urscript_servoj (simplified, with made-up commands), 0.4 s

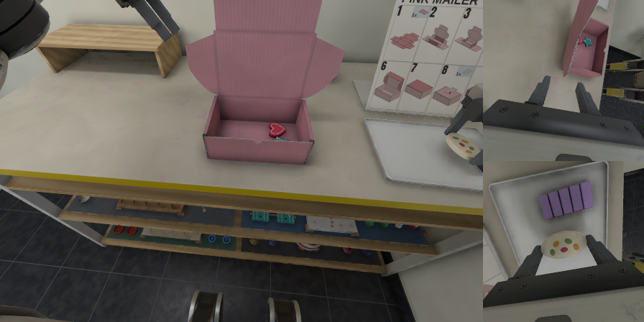R joints 90 65 -89 78 -98 92 -78, 478 -471 53, 0 -14 -99, -100 -1 0, 84. L joints 103 16 -81 11 117 -108 -81, 598 209 225, -6 -57 -82, -100 -3 9, 50. Torso joints 352. Base. Head 5 50. Camera 117 7 371, 64 6 -77, 9 -100 0
right: servoj([1.5694, 1.1425, -1.5570, 1.3581, -1.7104, 1.6109, -1.3667])
right: rq_move(60)
left: servoj([1.8011, 0.2764, -1.4195, 0.1974, 2.0368, -1.8852, -1.4100])
left: rq_move(139)
set_torso([0.352])
set_base([0.000, 0.000, 0.0000])
set_head([0.0878, 0.8719])

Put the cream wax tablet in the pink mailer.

right: servoj([1.6371, 1.0995, -1.5192, 1.4383, -1.6929, 1.7117, -1.3983])
right: rq_move(65)
left: servoj([1.8011, 0.2756, -1.4196, 0.1958, 2.0366, -1.8854, -1.4109])
set_head([0.0903, 0.8696])
